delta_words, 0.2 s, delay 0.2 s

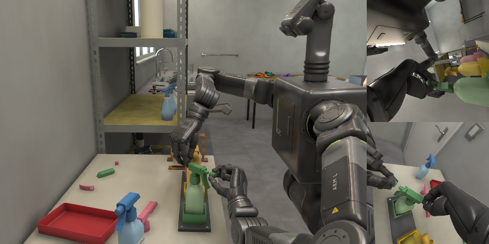R 11 373 893, 0 100 -1, -72 -1 -70, 0, tips 15 42 124, 24 51 125, 6 51 125, -10 41 61, -21 40 55. L 93 379 807, -68 -2 74, -65 50 -58, 7, tips 15 -34 123, 23 -54 125, 6 -56 125, -10 -43 56, -22 -42 51. Base. Camera 564, 0 26 97, 100 0 0

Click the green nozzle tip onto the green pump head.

R away 2t500504499i499498499m500498499r500500500l500500500 L left 1 away 1 close 7t501483494i499509497m500509496r500500500l500500500 B500500500
